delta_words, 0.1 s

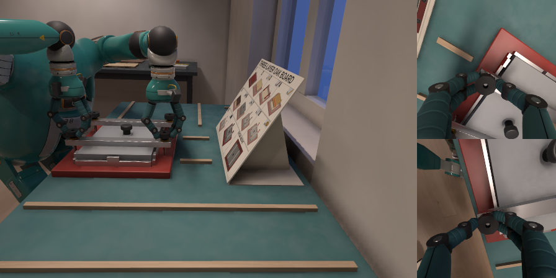R -355 268 720, 1 100 0, 99 -1 -13, 24, tips 0 -21 145, 12 18 146, -12 24 147. L -110 269 725, 0 100 0, -86 0 -51, 25, tips 0 22 145, 12 -19 146, -12 -21 146. Base. Camera 1178, 1 36 93, 100 -4 0

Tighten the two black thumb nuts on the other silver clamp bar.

R left 2 near 2 cw 1 close 15t500519492i500488495m500478493 L up 1 away 1 tipaway 0 close 15t500476489i500516494m500520493
